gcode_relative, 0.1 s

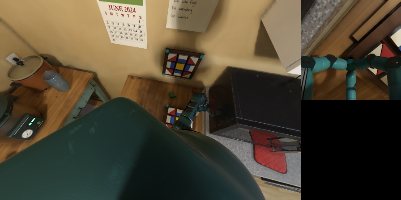R 554 90 45, 0 1 -100, -82 57 0, 16, tips 0 -17 136, 14 8 135, -14 8 136. Base. Head 54 62. Camera 68 52 846, 27 37 -89, 81 -59 0

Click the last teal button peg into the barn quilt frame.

G91 G1 X-1.2 Y-0.2 Z-2.1 A0.0 B0.0 C0.0 S1.7
